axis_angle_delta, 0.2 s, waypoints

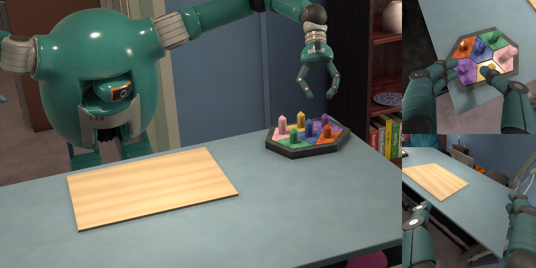R 347 -364 226, 84 44 -31, 53 -79 31, 126, tips 0 -75 146, 12 74 147, -12 74 147. L 508 541 118, 60 -24 -76, -43 -90 -6, 36, tips 0 27 145, 12 -26 147, -12 -26 147. Base. Camera 2001 -224 799, -87 24 -43, 30 95 -9

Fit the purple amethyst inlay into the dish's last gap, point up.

right position: 0.0 0.0 0.0; index: 0.0 0.0 0.0; middle: 0.0 0.0 0.0
left position: -2.7 -0.9 3.8; rotation: -0.42 0.63 -0.66 0.1; thumb: 0.0 0.0 0.0; index: 0.0 0.0 0.0; middle: 0.0 0.0 0.0
